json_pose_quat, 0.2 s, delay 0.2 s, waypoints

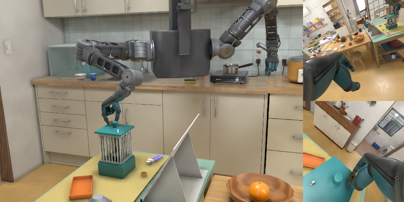R 457 -404 232, -2 0 -100, -33 -94 0, 11, tips 16 28 124, 15 63 125, 7 45 63, -10 42 56. L -17 546 332, -2 -17 -98, -99 17 -1, 23, tips 15 -20 124, 15 -73 125, 7 -43 74, -10 -40 66. Base. Camera 1830 -353 644, -97 9 -23, 10 99 -3
{"right": {"position": [0.457, -0.404, 0.232], "rotation": [0.001, -0.986, 0.169, 0.008], "gripper": 0.011, "thumb": [0.016, 0.028, 0.124], "index": [0.015, 0.063, 0.125], "middle": [0.007, 0.045, 0.063], "ring": [-0.010, 0.042, 0.056]}, "left": {"position": [-0.017, 0.546, 0.332], "rotation": [0.065, 0.643, -0.761, 0.058], "gripper": 0.023, "thumb": [0.015, -0.020, 0.124], "index": [0.015, -0.073, 0.125], "middle": [0.007, -0.043, 0.074], "ring": [-0.010, -0.040, 0.066]}, "base": [0.000, 0.000, 0.000]}

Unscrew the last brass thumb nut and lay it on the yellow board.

{"right": {"position": [0.458, -0.405, 0.232], "rotation": [0.001, -0.995, -0.096, 0.004], "gripper": 0.000, "thumb": [0.015, 0.041, 0.120], "index": [0.017, 0.052, 0.121]}, "left": {"position": [-0.017, 0.546, 0.331], "rotation": [0.071, 0.639, -0.763, 0.062], "middle": [0.007, -0.043, 0.073]}}
